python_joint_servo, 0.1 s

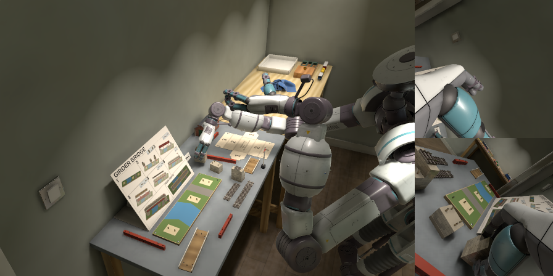R joints 74 21 -26 66 73 -78 -79, 906 -147 918, 32 12 -94, 2 99 14, 37, tips 22 27 153, 30 84 155, 6 86 154. L joints 77 33 -2 135 46 -90 132, 636 188 1489, 56 -82 11, -80 -51 31, 119, tips 21 14 152, 30 -130 154, 6 -130 154. Torso joints 475. Camera 504 1187 1939, 22 -81 -55, -97 -25 -2
right.servo_j([1.287, 0.367, -0.446, 1.146, 1.279, -1.368, -1.371])
right.gripper.move(0.037)
right.move_thumb(0.022, 0.027, 0.153)
right.move_index(0.030, 0.084, 0.155)
right.move_middle(0.006, 0.086, 0.154)
left.servo_j([1.351, 0.584, -0.035, 2.364, 0.805, -1.574, 2.312])
left.gripper.move(0.119)
left.move_thumb(0.021, 0.014, 0.152)
left.move_index(0.030, -0.130, 0.154)
left.move_middle(0.006, -0.130, 0.154)
torso.move(0.475)

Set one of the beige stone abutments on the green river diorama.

right.servo_j([1.323, 0.430, -0.575, 1.146, 1.394, -1.293, -1.356])
right.gripper.move(0.022)
right.move_thumb(0.023, 0.044, 0.150)
right.move_index(0.030, 0.073, 0.152)
right.move_middle(0.006, 0.080, 0.153)
left.servo_j([1.351, 0.584, -0.035, 2.365, 0.805, -1.576, 2.313])
left.move_thumb(0.021, 0.013, 0.152)
